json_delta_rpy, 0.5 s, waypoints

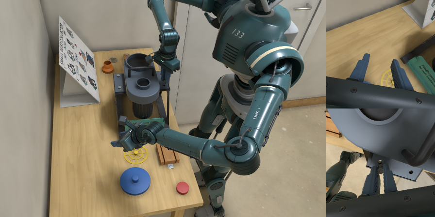R 315 -102 240, 0 0 -100, 50 -87 0, 12. L 550 153 186, 51 -51 -69, -71 -71 0, 45. Base. Camera 598 860 1084, -20 -67 -72, -97 22 6

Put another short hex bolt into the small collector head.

{"right": {"position": {"x": 5.1, "y": 3.5, "z": -8.1}, "rotation": {"roll": -0.1, "pitch": -0.3, "yaw": -0.4}, "grip": 0.00}, "left": {"position": {"x": 0.3, "y": 0.0, "z": 0.7}}, "base": {"forward": 0.0, "left": 0.1, "turn_left": 0.0}}
